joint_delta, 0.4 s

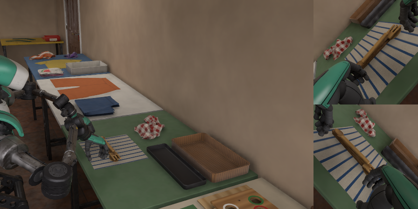R joints 74 57 -62 132 50 -82 56, 476 -119 44, -2 0 -100, 97 23 -2, 39, tips 15 20 124, 21 73 126, 4 74 126, -12 74 122, -28 75 109. L joints 94 55 -82 130 54 -75 62, 482 97 46, -2 1 -100, -96 26 2, 42, tips 15 -17 124, 21 -73 126, 4 -74 125, -12 -75 122, -27 -75 109. Torso joints 149. Base. Camera 104 -1391 768, 45 83 -33, 88 -47 3

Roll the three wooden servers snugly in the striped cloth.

R484501490497477514503497t500502501i500499500m500498500r500499500l500500500 L484500491498477512504492t500495500i500502500m500502500r500502500l500500500 B500500500
